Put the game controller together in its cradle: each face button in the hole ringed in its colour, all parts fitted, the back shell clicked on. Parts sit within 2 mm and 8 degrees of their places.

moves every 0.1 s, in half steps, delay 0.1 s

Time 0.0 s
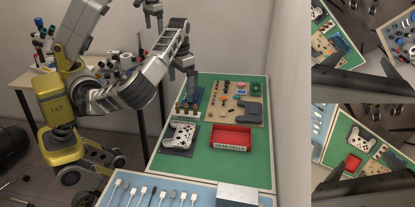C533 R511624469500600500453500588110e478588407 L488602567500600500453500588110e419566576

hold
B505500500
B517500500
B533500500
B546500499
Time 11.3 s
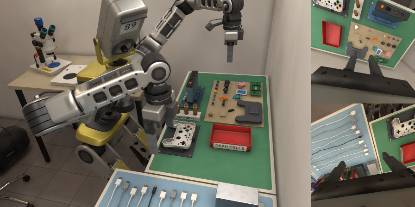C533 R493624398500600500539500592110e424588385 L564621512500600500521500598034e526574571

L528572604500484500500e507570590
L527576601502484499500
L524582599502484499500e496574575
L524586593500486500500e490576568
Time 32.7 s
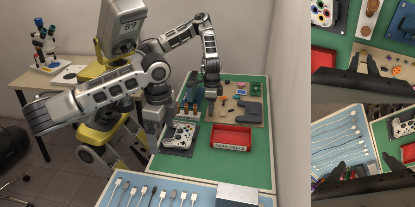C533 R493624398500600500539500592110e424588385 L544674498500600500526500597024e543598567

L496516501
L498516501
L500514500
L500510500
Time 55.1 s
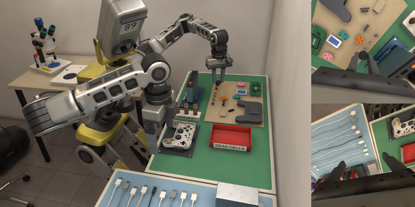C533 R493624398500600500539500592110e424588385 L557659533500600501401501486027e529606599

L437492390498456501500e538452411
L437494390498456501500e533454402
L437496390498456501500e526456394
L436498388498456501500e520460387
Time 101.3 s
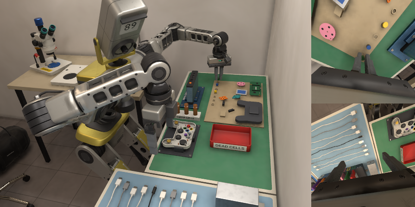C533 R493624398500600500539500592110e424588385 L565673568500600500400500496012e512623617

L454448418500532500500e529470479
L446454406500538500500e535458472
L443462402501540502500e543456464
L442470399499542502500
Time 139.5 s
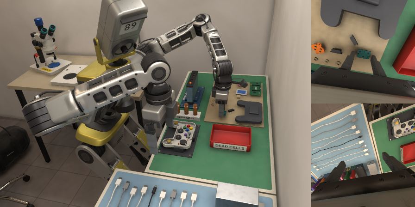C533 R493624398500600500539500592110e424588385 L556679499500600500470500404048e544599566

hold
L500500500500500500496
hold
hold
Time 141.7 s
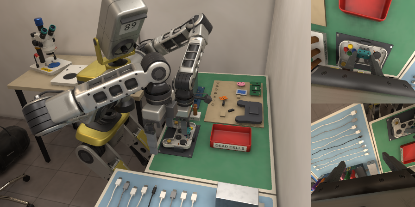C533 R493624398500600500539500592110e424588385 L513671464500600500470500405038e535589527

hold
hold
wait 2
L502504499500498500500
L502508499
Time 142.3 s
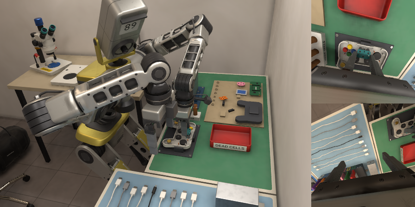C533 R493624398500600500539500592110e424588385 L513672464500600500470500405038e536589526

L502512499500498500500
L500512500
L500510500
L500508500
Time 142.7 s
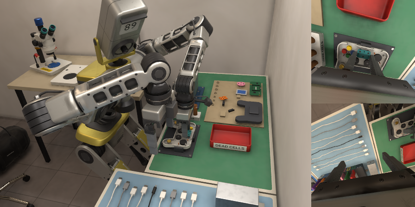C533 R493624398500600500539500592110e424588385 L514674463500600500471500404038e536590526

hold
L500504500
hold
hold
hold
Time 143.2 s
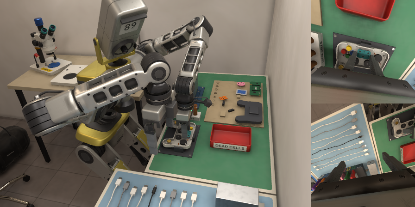C533 R493624398500600500539500592110e424588385 L513675463500600500471500404038e536590525

hold
L500500500500500500509
hold
L500500500500500500510
L500500500500500500503
L500496500
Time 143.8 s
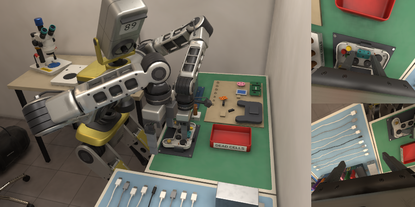C533 R493624398500600500539500592110e424588385 L513675463500600500471500404048e536590525

L500490500
L503480503
L507468508499498498500
L518460526499498496500
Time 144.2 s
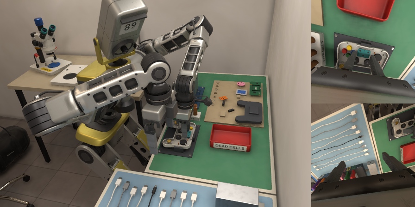C533 R493624398500600500539500592110e424588385 L514673464499600500471500404041e536589526

L536458548498496494500
L553462570497496490500
L566468584496494489500
L572474593495492489500
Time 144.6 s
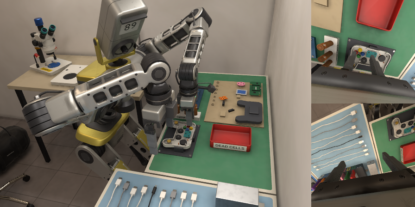C533 R493624398500600500539500592110e424588385 L523664475505600498474499403041e537583545

L574480599495492489500
L575488600496492487500
L574492599496492487500e481514617
L576498598496492487500e476522614
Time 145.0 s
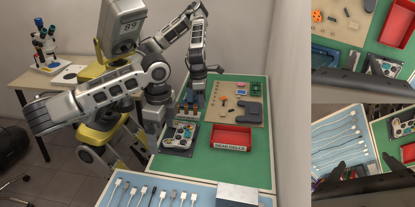C533 R493624398500600500539500592110e424588385 L536660493513599494479497402041e536584565

L576504598496492487500
L574514599496492487500e477566608
L574524597496490487500e477590603
L564536585496492489500e477584580
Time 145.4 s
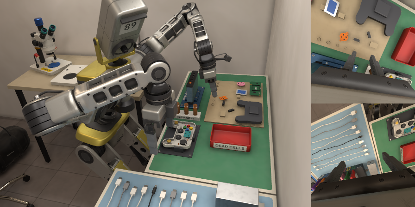C533 R492624398500600500539500592110e424588385 L552661514523597491484495401041e531593589

L549544564500494492500e481568554
L531546541500496494500e489550531
L517542522
L507530508
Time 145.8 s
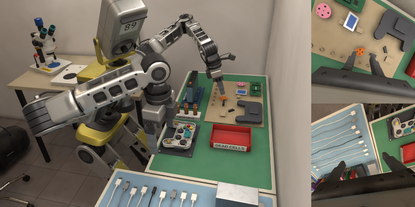C533 R493624398500600500539500592110e424588385 L563670529529595491489494401041e527609603

L502520501
hold
L500504500
hold
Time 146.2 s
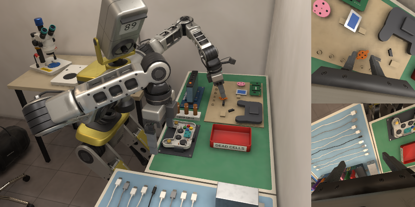C533 R493624398500600500539500592110e424588385 L564674530529595491489494401041e527611603

hold
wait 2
L500504500
L499510498
L499516498
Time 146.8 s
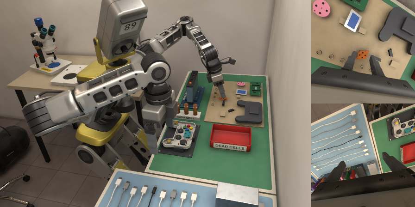C533 R493624398500600500539500592110e424588385 L564675530530595491489494401041e527611603

L500516500
L500514500
L500510500
L500506500
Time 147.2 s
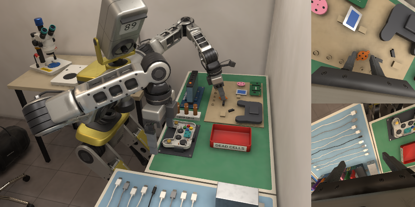C533 R493624398500600500539500592110e424588385 L564678529530595491489494401041e528612602

L500504500
hold
hold
L500500500500500500491
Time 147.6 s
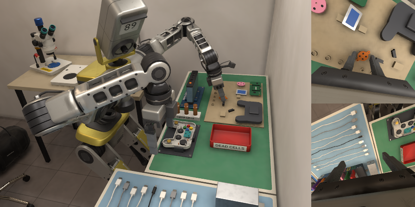C533 R493624398500600500539500592110e424588385 L564679529530595491489494401041e528612602

hold
hold
hold
L500500500500500500496
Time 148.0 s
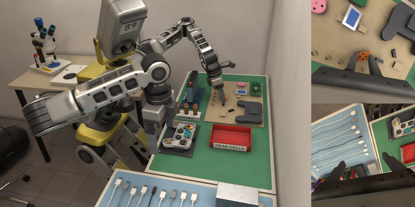C533 R493624398500600500539500592110e424588385 L564679529530595491489494401032e528612602

hold
hold
hold
L500486500
L498470499
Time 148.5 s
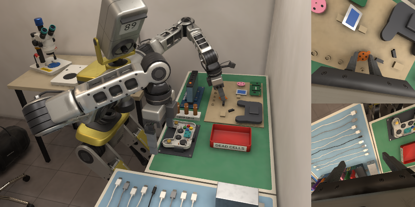C533 R493624398500600500539500592110e424588385 L564679530529595491489494401031e528612602

L493450492500506500500
L485434477501516502500
L465432446502536506500
L443440417505556509500e527450452
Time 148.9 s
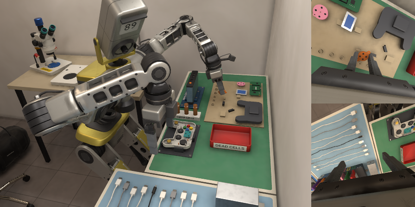C533 R493624398500600500539500592110e424588385 L562667526528595489481494402031e528609602

L429456398507570510500e537444430
L425472393507574510500e541450414
L423486392509576508500e541460402
L423494392511576507500e541470387
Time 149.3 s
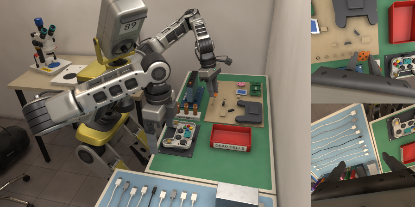C533 R493624398500600500539500592110e424588385 L545658502512598483430496428031e537596583

L423500392511576507500e535478376
L425504393512576505500
L425510393511576501500
L426516395511576501500
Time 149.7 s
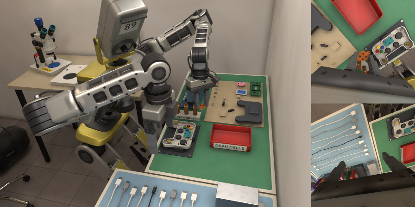C533 R493624398500600500539500592110e424588385 L530659482502599488405498470031e542593562

L428522396512576498500
L432528400510572497500
L443534415508560498500
L457536436505546496500
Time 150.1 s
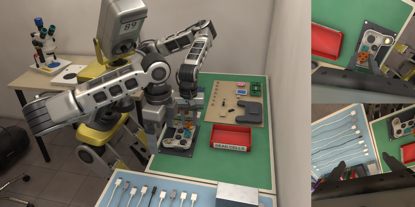C533 R492624398500600500539500592110e424588385 L514665459499600498404499528031e540598526

L474534458503530497500e480516443
L485530477501518498500
L495524491500508500500
L499516498
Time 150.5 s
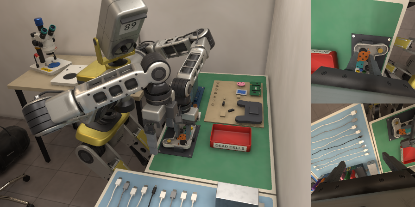C533 R492624398500600500539500592110e424588385 L510671453500600500410500543031e537600518

hold
hold
hold
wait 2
L500504500
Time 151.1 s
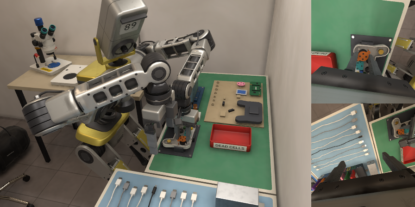C533 R493624398500600500539500592110e424588385 L510672453500600500410500543031e537601517

L500508500
L499510498
L499510498
L502510499
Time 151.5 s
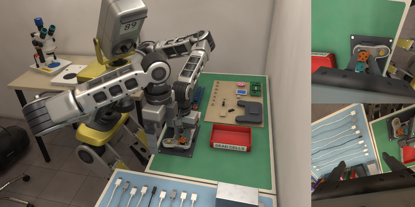C533 R493624398500600500539500592110e424588385 L510674452500600500410500543031e537602517

L502508501
L500506500
hold
hold
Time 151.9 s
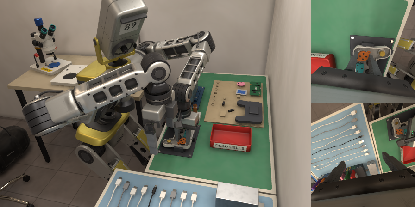C533 R493624398500600500539500592110e424588385 L510675452500600500410500543031e537603517

hold
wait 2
L500500500500498500504
hold
L500496500
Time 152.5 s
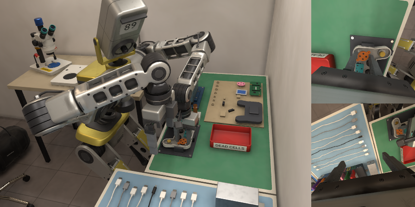C533 R493624398500600500539500592110e424588385 L510675452500600500409500542035e537603517

L500490500
L503478503
L507466508500502500500
L517458522500504500500
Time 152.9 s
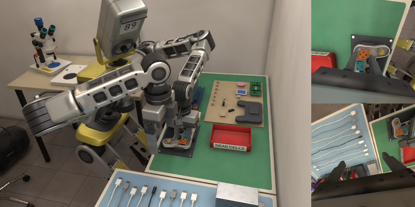C533 R493624398500600500539500592110e424588385 L510672453500600500409500542035e537602517

L532456543500504500500
L552460566500506500519
L566468584500510500500
L573474595500512500500
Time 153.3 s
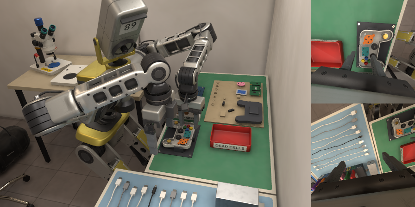C533 R493624398500600500539500592110e424588385 L518663463500600499411500546054e541598528

L574480597502510499500e516498612
L574486597502510499500e506500609
L574490597502512499500
L574494599500512500500
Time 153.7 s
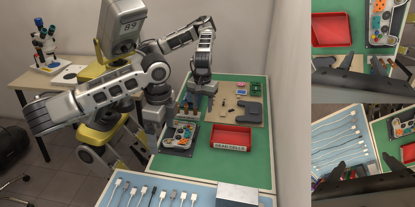C533 R493624398500600500539500592110e424588385 L534659484500600499415500553054e545598552

L574496599500510500500
L576498598502510499500
L576500596502510499500
L576504596502510499500e474520577
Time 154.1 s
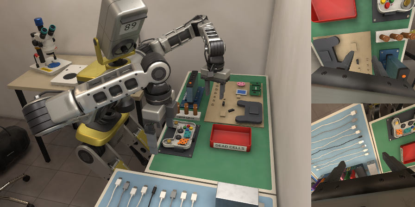C533 R493624398500600500539500592110e424588385 L552658507500600499420500560054e541604579

L576504598502512499500e471518570
L576506598502512499500e473522561
L574510597500512500500e474524552
L574514597500510500500e476520543
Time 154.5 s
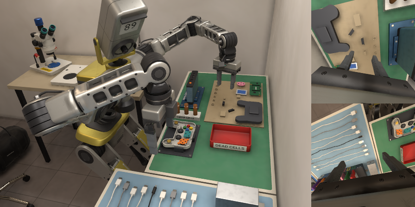C533 R493624398500600500539500592110e424588385 L566660526500600500425500566054e537608590

L576516596502510499500
L576522596502512499500
L573530595500512500500
L564534585499510498500
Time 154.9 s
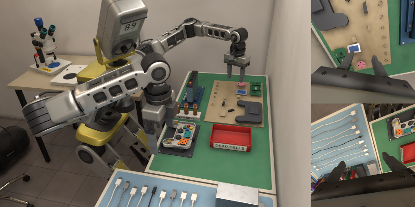C533 R493624398500600500539500592110e424588385 L582664546499600500430500572054e533612597

L552536566501508498500
L537536545
L520536525
L509528510500502500500
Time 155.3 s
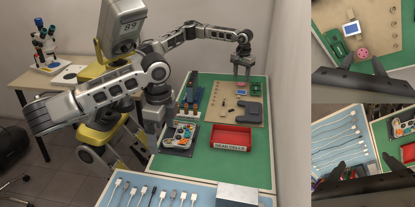C533 R493624398500600500539500592110e424588385 L592671559500600500434500575054e532616599

L503518503
L500510500
hold
hold
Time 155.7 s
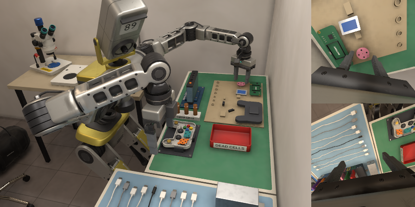C533 R493624398500600500539500592110e424588385 L593675560499600500434500575054e532617599

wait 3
L502504499
L502508499
L500512500
L500514500
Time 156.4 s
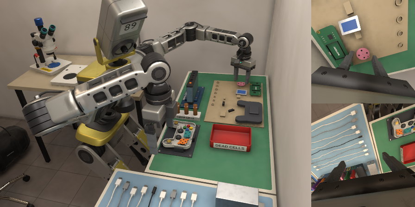C533 R493624398500600500539500592110e424588385 L593676560500600500434500575054e532618599

L500512500
L500508500
L500506500
hold
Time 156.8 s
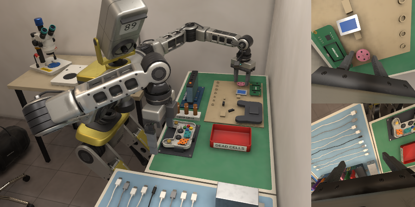C533 R493624398500600500539500592110e424588385 L593678560500600500434500575054e533618599

hold
L499500498500500500490
hold
L500500500
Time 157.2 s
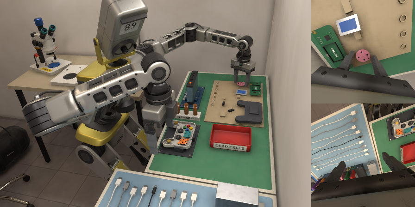C533 R493624398500600500539500592110e424588385 L593679560500600500434500575052e533618599

hold
L500500500500500500495
hold
hold
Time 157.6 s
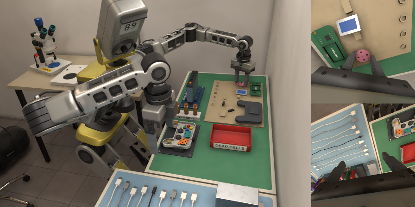C533 R493624398500600500539500592110e424588385 L593679560500600500434500575042e533618599

hold
L500486500
L497472497
L485458484
L469452466e493478504
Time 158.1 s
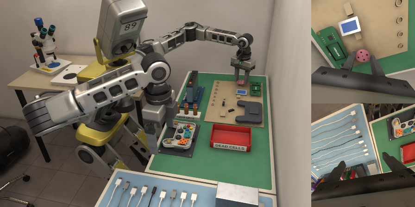C533 R493624398500600500539500592110e424588385 L592675559500600500434500575042e532618599

L449450442
L433452424
L424458415
L420462411
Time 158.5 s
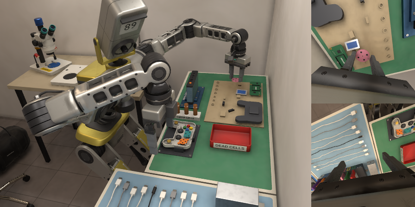C533 R493624398500600500539500592110e424588385 L581664546500600500434500575042e532614599

L420470410
L420474410e517470468
L417478408
L417482408
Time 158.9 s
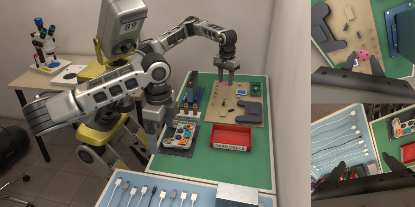C533 R493624398500600500539500592110e424588385 L563658527500600500434500575042e534609594

L417486408
L419490408
L419494408e524468421
L417500408e521468412
